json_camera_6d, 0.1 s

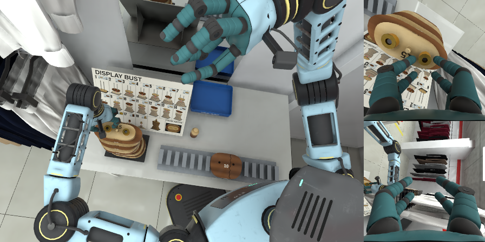R -1 -90 288, -88 48 1, -14 -23 -96, 44, tips 19 -30 131, 19 30 131, -19 30 131, -19 -30 131. L -279 9 752, -9 33 94, -94 29 -19, 32, tips 18 24 130, 19 -23 131, -19 -22 130, -19 22 130. Base. Camera 1006, 9 -33 -94
{"right": {"position": [-0.001, -0.090, 0.288], "rotation": [0.460, 0.845, -0.271, -0.141, -0.232, -0.962], "gripper": 0.044, "thumb": [0.019, -0.030, 0.131], "index": [0.019, 0.030, 0.131], "middle": [-0.019, 0.030, 0.131], "ring": [-0.019, -0.030, 0.131]}, "left": {"position": [-0.279, 0.009, 0.752], "rotation": [0.334, 0.898, -0.285, -0.939, 0.289, -0.188], "gripper": 0.032, "thumb": [0.018, 0.024, 0.130], "index": [0.019, -0.023, 0.131], "middle": [-0.019, -0.022, 0.130], "ring": [-0.019, 0.022, 0.130]}, "base": [0.000, 0.000, 0.000]}

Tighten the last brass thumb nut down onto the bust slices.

{"right": {"position": [-0.001, -0.090, 0.287], "rotation": [0.460, 0.846, -0.271, -0.141, -0.231, -0.963], "gripper": 0.045, "thumb": [0.019, -0.030, 0.131], "index": [0.019, 0.030, 0.131], "middle": [-0.019, 0.030, 0.131], "ring": [-0.019, -0.030, 0.131]}, "left": {"position": [-0.288, 0.016, 0.748], "rotation": [0.859, 0.504, -0.094, -0.504, 0.799, -0.327], "gripper": 0.033, "thumb": [0.018, 0.024, 0.131], "index": [0.019, -0.025, 0.131], "middle": [-0.019, -0.024, 0.131], "ring": [-0.019, 0.024, 0.130]}, "base": [0.000, 0.000, 0.000]}
